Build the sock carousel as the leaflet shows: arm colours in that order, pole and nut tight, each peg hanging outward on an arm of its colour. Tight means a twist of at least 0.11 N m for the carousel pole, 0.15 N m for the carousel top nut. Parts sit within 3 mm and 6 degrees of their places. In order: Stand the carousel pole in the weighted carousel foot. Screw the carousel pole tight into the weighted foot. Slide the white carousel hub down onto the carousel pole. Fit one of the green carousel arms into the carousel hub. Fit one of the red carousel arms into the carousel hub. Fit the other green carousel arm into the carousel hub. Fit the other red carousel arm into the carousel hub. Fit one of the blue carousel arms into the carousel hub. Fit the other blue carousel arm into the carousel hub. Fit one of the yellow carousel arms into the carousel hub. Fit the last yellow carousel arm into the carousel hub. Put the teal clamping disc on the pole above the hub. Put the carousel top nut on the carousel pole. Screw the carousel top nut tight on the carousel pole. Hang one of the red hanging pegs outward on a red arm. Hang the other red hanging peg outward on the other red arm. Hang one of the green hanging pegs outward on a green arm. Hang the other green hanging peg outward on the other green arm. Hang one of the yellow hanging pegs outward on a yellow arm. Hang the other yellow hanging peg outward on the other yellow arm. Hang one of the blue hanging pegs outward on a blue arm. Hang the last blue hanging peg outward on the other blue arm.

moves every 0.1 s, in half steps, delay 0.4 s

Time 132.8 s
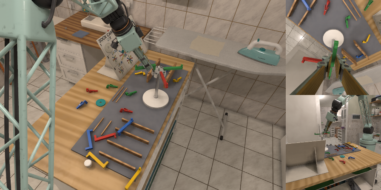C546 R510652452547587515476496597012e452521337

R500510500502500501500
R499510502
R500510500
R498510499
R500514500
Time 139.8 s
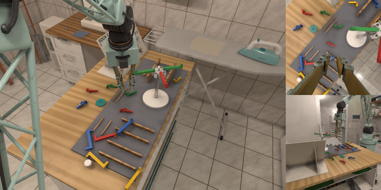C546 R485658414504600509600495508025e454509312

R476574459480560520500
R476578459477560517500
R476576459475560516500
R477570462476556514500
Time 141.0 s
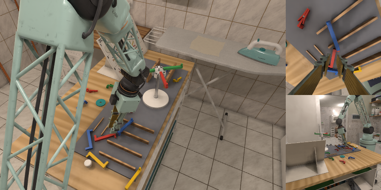C546 R469703389468594488537500407025e471525339

hold
R500502500
R492520497
R486536495
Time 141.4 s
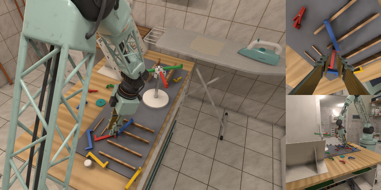C546 R468705389468594488536500407025e472526340

R485538496
R490530497
R494518498
hold
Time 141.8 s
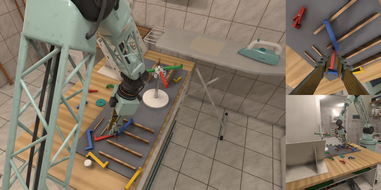C546 R468706389468594488536500407021e472527341

R498498499502500501500
hold
hold
R500500500500500500479
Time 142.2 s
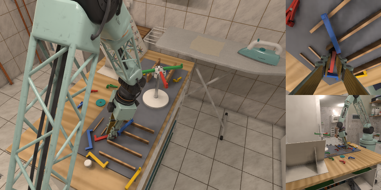C546 R466713388468594487536500407021e472530346

hold
hold
hold
hold
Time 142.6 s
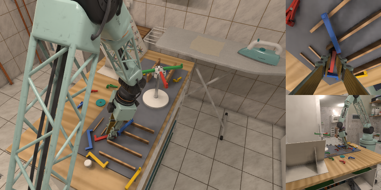C546 R465713388467594488536501407021e472530346

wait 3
R505464504501498498500
R513428510501496498500
R518410522502486494500
R524414541501474488500
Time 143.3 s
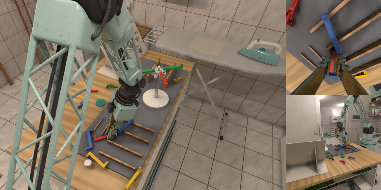C546 R465713388467594488536501407013e472530346

R530408559500464480500
R539400573501456473500
R543396581500454467500
R545396585499454462500
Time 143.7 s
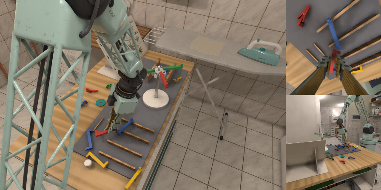C546 R467702389469595489538502408013e469523337

R545402588496456456500
R549406594492458451500
R553414599489460446500
R554420603485462441500
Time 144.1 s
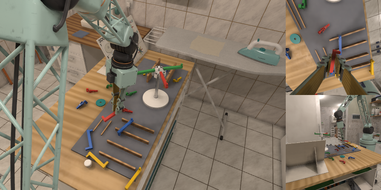C546 R476678405491598484566494425013e459519332

R555434606485466435500
R555446608483468431500
R554460607482472428500
R552474603482476428500
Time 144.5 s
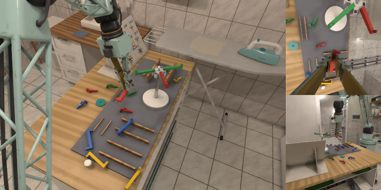C546 R485660422522596482579472446013e449521338

R548486598483480431500
R546496594483482434500
R544504587485484435500
R542512583488484437500
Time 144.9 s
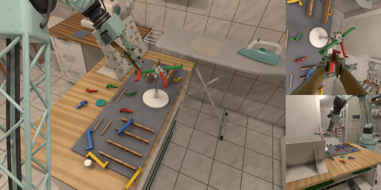C546 R498645447567571480566430472013e439533357

R535526575490484444500
R524556557493486457500
R513570535495490471500
R505548516497492485500
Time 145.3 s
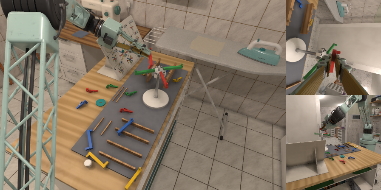C546 R508643467592534482532406488013e434555380

hold
R498500499
hold
hold
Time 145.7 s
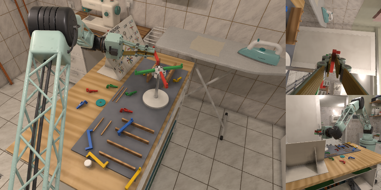C546 R514652479599503487503400495013e433578396

hold
R500504500
R500506500500500497500
R499510502
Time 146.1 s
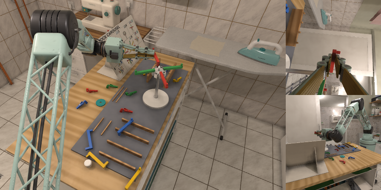C546 R514654479599502489501400496013e433579396

R499510502
R500510500
R500512500
R500512500
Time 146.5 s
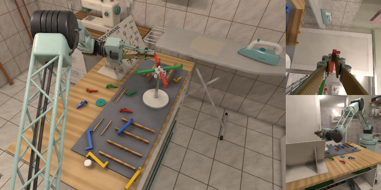C546 R514655479599501489501400495013e433580397

R500510500
R500510500
R500510500
R500510500
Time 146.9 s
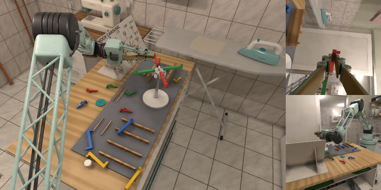C546 R514657480599501489500400496013e433582398

R500510500
R500510503
R500510503
R500508500
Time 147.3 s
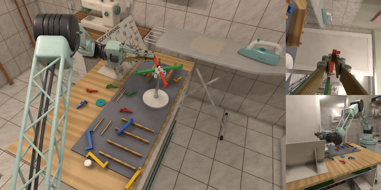C546 R514659480599501489500400496013e433583399

hold
hold
R500500500500500500500
hold
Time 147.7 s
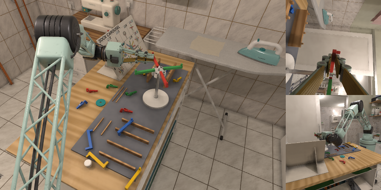C546 R514662480599500489500400496013e433585399

hold
hold
hold
R500500500500500500514
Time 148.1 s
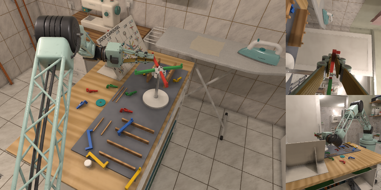C546 R514662480599500489499400497013e433585400

R500500500500500500512
hold
hold
hold
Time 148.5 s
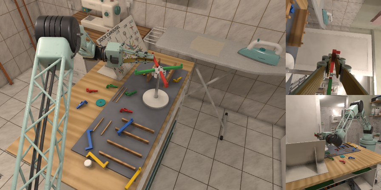C546 R514662480599500489499400497013e433585400

hold
hold
hold
R464512495504500508504
